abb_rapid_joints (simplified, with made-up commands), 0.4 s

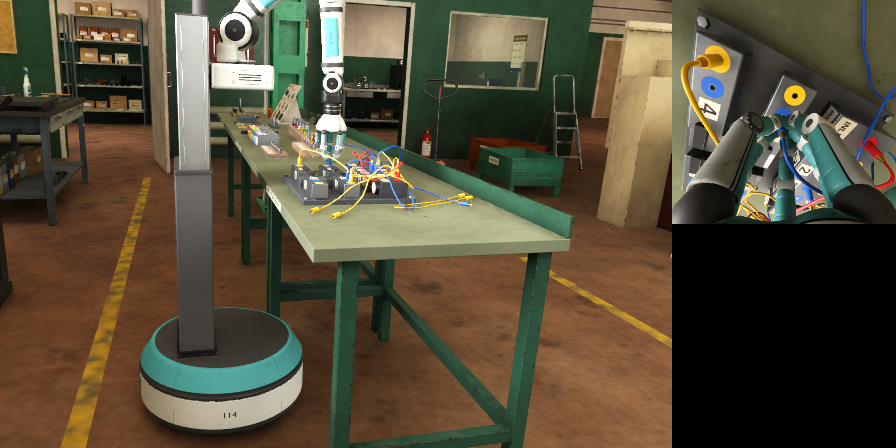R joints 18 39 137 0 4 10, 366 -100 955, 0 0 -100, 88 -47 0, 9, tips 0 -13 148, 11 -4 147, 8 9 149, -4 12 149, -12 -6 148. Torso joints 893. Base. Camera -137 -2013 1259, 26 93 -26, 97 -26 4
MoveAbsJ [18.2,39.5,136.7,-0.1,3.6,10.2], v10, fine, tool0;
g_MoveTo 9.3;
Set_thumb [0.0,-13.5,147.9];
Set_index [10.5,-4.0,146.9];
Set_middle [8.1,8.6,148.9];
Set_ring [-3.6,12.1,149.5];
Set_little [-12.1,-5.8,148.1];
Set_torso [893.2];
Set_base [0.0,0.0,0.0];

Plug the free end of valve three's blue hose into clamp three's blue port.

MoveAbsJ [18.3,41.0,136.2,0.0,2.8,10.1], v20, fine, tool0;
g_MoveTo 0.4;
Set_thumb [0.0,-5.0,144.5];
Set_index [7.6,-3.4,145.6];
Set_middle [1.0,4.8,146.3];
Set_ring [2.8,5.5,145.7];
Set_little [-7.6,-3.3,145.9];
